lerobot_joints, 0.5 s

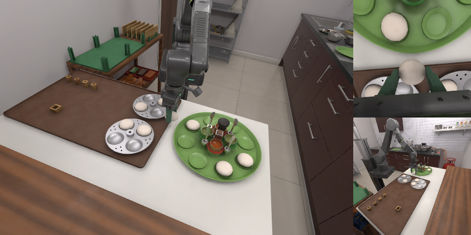R joints -3 45 92 0 44 111, 541 -38 65, -1 0 -100, 95 -30 -1, 53. Torso joints 423. Base. Camera 1092 -43 552, -74 4 -67, -4 99 10
{"j1.pos": -3.3, "j2.pos": 44.7, "j3.pos": 91.9, "j4.pos": -0.1, "j5.pos": 43.7, "j6.pos": 110.8, "grip.pos": 48, "t1.pos": 423.5, "forward.pos": 0.0, "left.pos": 0.0, "turn_left.pos": 0.0}

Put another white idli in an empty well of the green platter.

{"j1.pos": -8.5, "j2.pos": 52.5, "j3.pos": 78.3, "j4.pos": 0.3, "j5.pos": 49.0, "j6.pos": 95.6, "grip.pos": 46, "t1.pos": 423.5, "forward.pos": 0.0, "left.pos": 0.0, "turn_left.pos": 0.0}
